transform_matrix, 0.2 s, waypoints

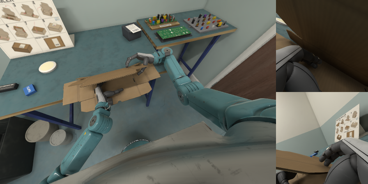R 541 -119 844, -55 79 -27, 73 61 31, 62, tips 15 8 124, 21 85 125, 4 86 126. L 507 14 799, 61 -71 -35, -77 -64 -5, 96, tips 15 12 123, 21 -106 124, 4 -107 125. Base. Camera 185 -22 1219, 48 -17 -86, -33 -94 0
right matrix: -0.405 0.728 -0.553 0.541 0.023 0.613 0.790 -0.119 0.914 0.307 -0.265 0.844; gripper: 0.062; thumb: 0.015 0.008 0.124; index: 0.021 0.085 0.125; middle: 0.004 0.086 0.126
left matrix: 0.190 -0.766 0.614 0.507 -0.299 -0.641 -0.707 0.014 0.935 -0.049 -0.351 0.799; gripper: 0.096; thumb: 0.015 0.012 0.123; index: 0.021 -0.106 0.124; middle: 0.004 -0.107 0.125
base: 0.000 0.000 0.000

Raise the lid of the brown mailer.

right matrix: -0.291 0.770 -0.568 0.552 0.033 0.601 0.799 -0.118 0.956 0.214 -0.200 0.854; gripper: 0.060; middle: 0.003 0.081 0.125
left matrix: 0.242 -0.766 0.595 0.505 -0.286 -0.642 -0.711 0.014 0.927 0.002 -0.375 0.784; gripper: 0.088; middle: -0.008 -0.097 0.126
base: -0.001 0.000 -0.001
